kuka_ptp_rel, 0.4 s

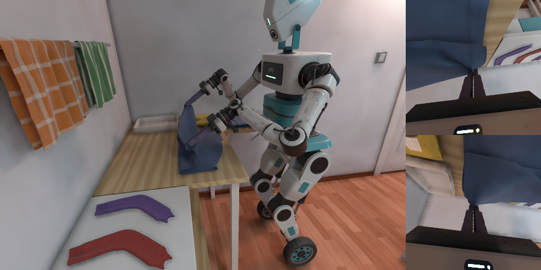R joints 29 35 -22 132 19 -92 38, 548 -233 1000, 82 1 -57, -1 100 0, 4. L joints 47 33 -64 116 4 -83 68, 582 128 914, 84 1 -54, -2 100 0, 4. Torso joints 346. Base. Camera 663 994 1322, -14 -91 -40, -98 18 -6

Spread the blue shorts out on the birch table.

R: PTP_REL {A1 -13.21, A2 2.91, A3 -0.36, A4 5.73, A5 -9.85, A6 8.76, A7 4.31}
R: GRIP(0.0)
L: PTP_REL {A1 -4.80, A2 2.08, A3 -3.22, A4 1.49, A5 -10.70, A6 4.67, A7 4.13}
L: GRIP(0.0)
